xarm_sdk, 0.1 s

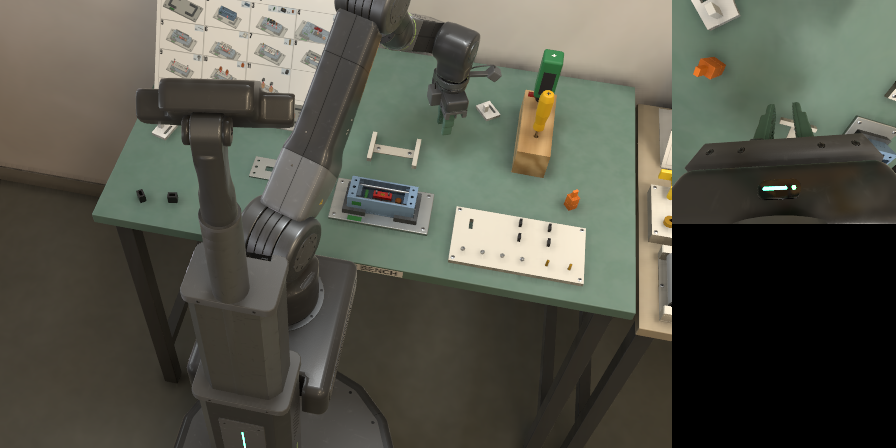R 559 -246 64, 0 0 -100, -92 -38 0, 24. Base. Camera -758 -253 1432, 59 11 -80, 20 -98 2
arm.set_servo_cartesian([558.5, -246.4, 63.6, 179.8, 0.0, -67.5])
arm.set_gripper_position(184)
base.move(0.0, 0.0, 0.0)

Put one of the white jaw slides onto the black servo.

arm.set_servo_cartesian([606.2, -281.2, 58.5, 179.9, 0.1, -61.5])
base.move(-0.2, 0.0, 0.0)
